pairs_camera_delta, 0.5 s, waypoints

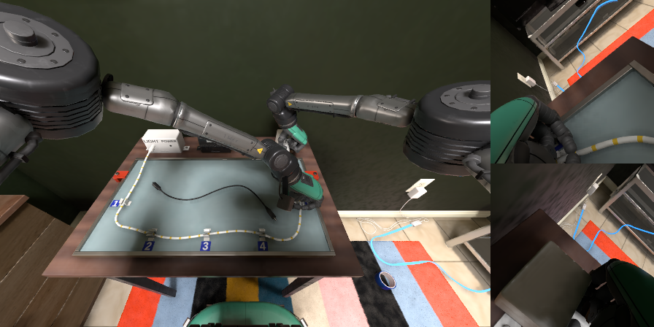R 157 -48 622, -21 69 69, 97 7 23, 0, tips 15 36 106, 18 57 108, 6 45 63, -10 43 56, -22 41 51. L 160 130 474, -1 70 72, -100 -3 2, 0, tips 18 -38 107, 19 -52 108, 7 -45 63, -10 -42 56, -22 -42 51. Base. Head 0 35. Camera 429, 0 -69 -72

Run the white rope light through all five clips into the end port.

R: position x=+0 y=+0 z=-2 rotation rx=+0.1 ry=-0.3 rz=-0.2 grip=+3 thumb thumb_x=+0 thumb_y=-2 thumb_z=+0 index index_x=+0 index_y=+1 index_z=+0 middle middle_x=+0 middle_y=-1 middle_z=+0 ring ring_x=+0 ring_y=+0 ring_z=+0 little little_x=+1 little_y=+0 little_z=+1 | L: position x=+3 y=+0 z=+0 rotation rx=+0.0 ry=+0.1 rz=+0.1 grip=+12 thumb thumb_x=-1 thumb_y=+12 thumb_z=+0 index index_x=-2 index_y=-17 index_z=-1 middle middle_x=+0 middle_y=+2 middle_z=+11 ring ring_x=+0 ring_y=+2 ring_z=+9 little little_x=+1 little_y=+2 little_z=+5 | base forward=+1 left=+0 turn_left=+0.1
